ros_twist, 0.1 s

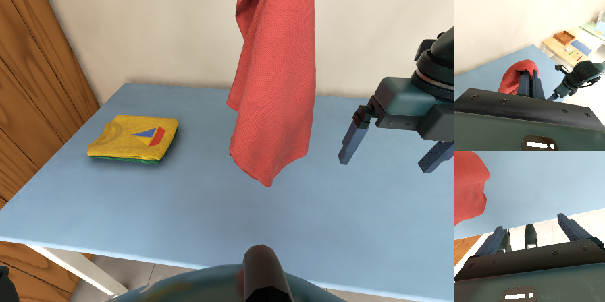R 365 -200 1011, 0 0 -100, 0 -100 0, 110. L 449 0 1267, 60 -67 -43, -75 -66 -1, 3. Base. Head 8 45. Camera 110 11 1252, 70 10 -71, 14 -99 0

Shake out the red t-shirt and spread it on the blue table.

right_twist: {linear: {x: 0.000, y: 0.001, z: 0.081}, angular: {x: 0.00, y: 0.00, z: 0.00}}
right_gripper: {position: 0.110}
left_twist: {linear: {x: -0.001, y: 0.000, z: 0.079}, angular: {x: 0.00, y: 0.00, z: 0.00}}
left_gripper: {position: 0.000}
cmd_vel: {linear: {x: 0.000, y: 0.000}, angular: {z: 0.00}}
head: {pan: 0.00, tilt: 0.00}
